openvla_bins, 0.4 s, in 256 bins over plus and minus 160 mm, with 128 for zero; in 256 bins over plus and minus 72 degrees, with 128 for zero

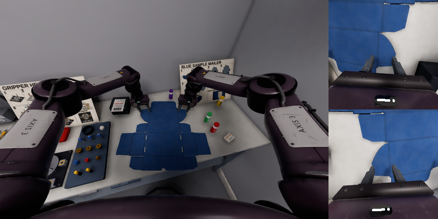R 129 5 753, -18 64 74, -98 -11 -14, 50. L -136 5 752, 17 64 75, -99 11 13, 50. Base. Head 0 49. Camera 624, 0 -65 -76

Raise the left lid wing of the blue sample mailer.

141 140 142 128 118 137 116 115 140 142 128 139 119 116 128 128 128 128 128
